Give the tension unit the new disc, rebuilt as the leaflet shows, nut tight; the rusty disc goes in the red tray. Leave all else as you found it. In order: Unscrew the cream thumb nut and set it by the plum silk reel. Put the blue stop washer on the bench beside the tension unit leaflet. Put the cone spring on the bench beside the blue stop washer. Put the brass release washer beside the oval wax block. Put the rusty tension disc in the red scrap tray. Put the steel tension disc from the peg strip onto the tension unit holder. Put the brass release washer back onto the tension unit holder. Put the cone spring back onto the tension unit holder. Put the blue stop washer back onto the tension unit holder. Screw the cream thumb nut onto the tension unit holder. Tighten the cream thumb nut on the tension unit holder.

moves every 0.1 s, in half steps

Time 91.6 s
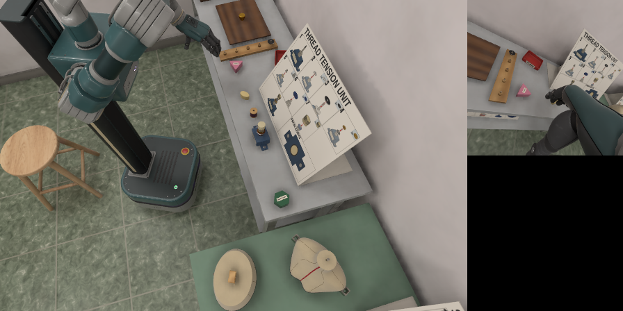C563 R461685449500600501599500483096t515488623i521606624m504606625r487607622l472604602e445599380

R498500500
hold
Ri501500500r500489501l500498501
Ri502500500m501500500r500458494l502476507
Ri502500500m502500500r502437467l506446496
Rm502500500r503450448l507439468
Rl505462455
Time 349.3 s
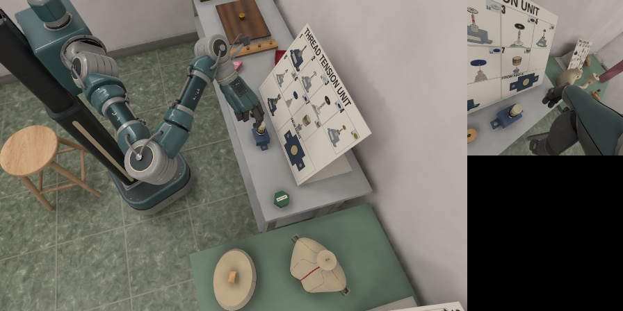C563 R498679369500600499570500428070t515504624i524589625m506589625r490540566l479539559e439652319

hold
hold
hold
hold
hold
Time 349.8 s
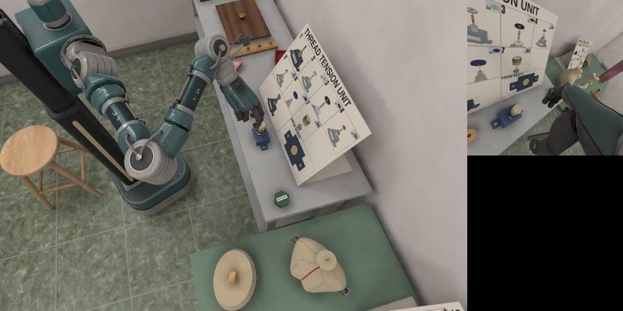C563 R498679369500600499570500428070t515504624i524589625m506589625r490540566l479539559e439652319

hold
hold
hold
hold
hold
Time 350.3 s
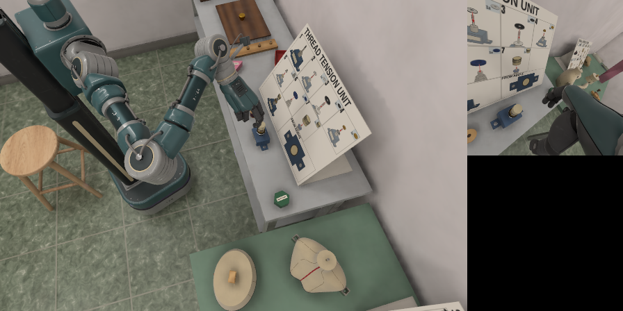C563 R498679369500600499570500428070t515504624i524589625m506589625r490540566l479539559e439652319

done
